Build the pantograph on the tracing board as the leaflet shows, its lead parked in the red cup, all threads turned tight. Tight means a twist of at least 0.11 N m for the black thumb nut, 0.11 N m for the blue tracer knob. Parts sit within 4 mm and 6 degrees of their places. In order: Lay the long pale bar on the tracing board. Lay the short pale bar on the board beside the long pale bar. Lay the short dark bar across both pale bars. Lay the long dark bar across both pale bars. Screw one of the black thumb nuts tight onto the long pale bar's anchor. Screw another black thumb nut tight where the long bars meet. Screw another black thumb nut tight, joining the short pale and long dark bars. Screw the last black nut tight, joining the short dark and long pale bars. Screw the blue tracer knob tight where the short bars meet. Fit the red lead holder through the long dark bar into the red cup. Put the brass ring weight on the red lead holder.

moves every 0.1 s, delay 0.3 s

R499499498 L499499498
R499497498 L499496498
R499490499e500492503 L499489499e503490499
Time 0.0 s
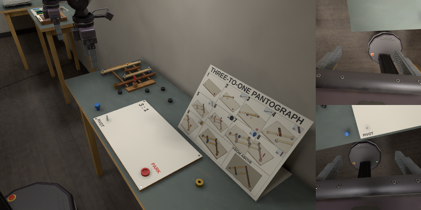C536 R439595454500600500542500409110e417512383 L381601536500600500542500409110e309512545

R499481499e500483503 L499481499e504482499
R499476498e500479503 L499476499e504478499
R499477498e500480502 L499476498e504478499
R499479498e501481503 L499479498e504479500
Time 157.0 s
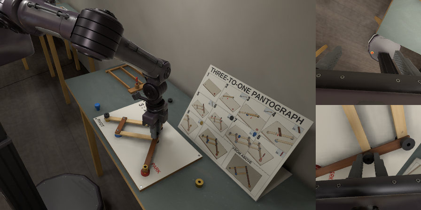C536 R498662423500600500566500575022e468543376 L360588570500600500579500438110e292499546

R499499500500553500500
R498499500500552500500
R498499500500552500500
R499499500500552500500
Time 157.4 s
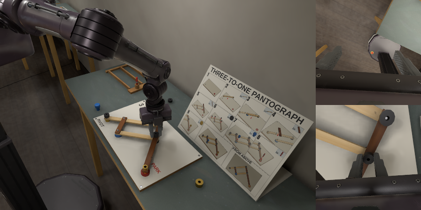C536 R498662424500600500600500496022e468543376 L361587570500600500579500438110e292499546

R499499500500552500500
R499500499500553500500
R499500499500553500500
R499499499500552500500
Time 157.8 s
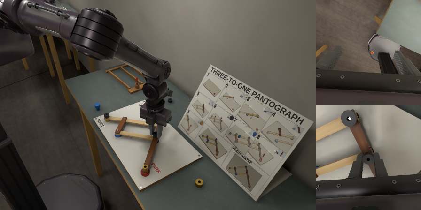C536 R498662424500600500574500433022e468543376 L361588570500600500579500438110e292499546

R499500500500552500500
R499500500500549500510
R498499500500531500500
hold
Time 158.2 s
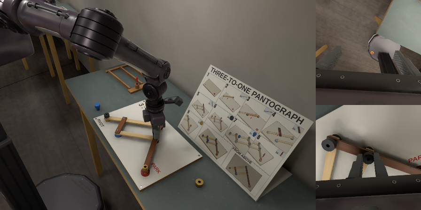C536 R498662423500600500495500400022e468543376 L360588570500600500579500438110e292499546

hold
R499499500500496500500
R499499499500478500500
R499499499500458500500
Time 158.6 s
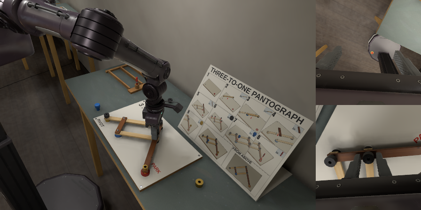C536 R497662424500600500477500403032e468543376 L361588570500600500579500438110e292499546

R499499500500450500500
R499499500500448500500
R499500499500447500500
R499499499500448500500
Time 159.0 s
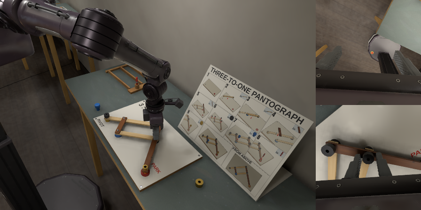C536 R498662424500600500529500404032e468543376 L360588570500600500579500438110e292499546

R498499500500448500500
R498499500500447500500
R499499500500447500500
R499499500500448500500
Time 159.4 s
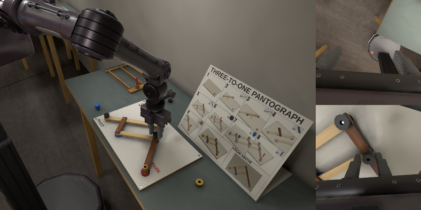C536 R497662423500600500593500462032e468543376 L361588570500600500579500438110e292499546

R499499499500448500500
R499499499500448500500
R499499500500448500500
R498499500500447500500
